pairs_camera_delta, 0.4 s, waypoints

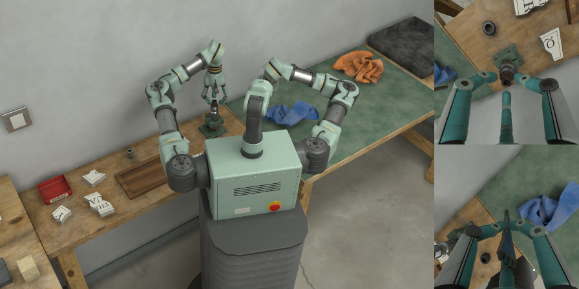R 194 -216 2051, -11 31 95, 76 64 -12, 7, tips 0 -11 146, 10 6 146, -10 6 146. L -11 -189 2007, 0 71 71, -83 40 -40, 36, tips 0 24 147, 23 -14 147, -23 -14 146. Base. Camera 1478, 0 -71 -71

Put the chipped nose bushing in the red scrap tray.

R: position x=+0 y=+0 z=-1 grip=-7 thumb thumb_x=-1 thumb_y=+11 thumb_z=-6 index index_x=-14 index_y=-9 index_z=-9 middle middle_x=+15 middle_y=-9 middle_z=-9 | L: position x=-1 y=+7 z=+8 grip=-15 thumb thumb_x=+0 thumb_y=-10 thumb_z=+0 index index_x=-6 index_y=+4 index_z=+0 middle middle_x=+6 middle_y=+4 middle_z=+0 | base forward=+0 left=+0 turn_left=+0.0
